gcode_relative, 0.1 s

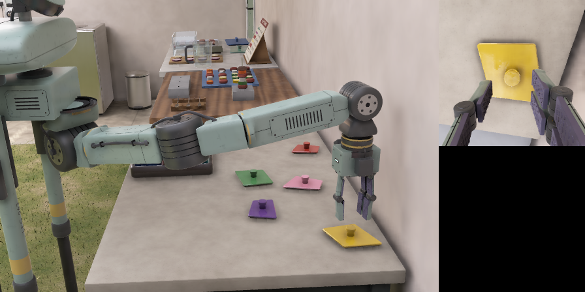R 868 -163 893, 0 0 -100, 97 24 0, 44. Base. Camera 625 -1129 1409, -4 94 -35, 100 3 -4

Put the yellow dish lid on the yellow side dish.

G91 G1 X-0.1 Y0.0 Z-4.1
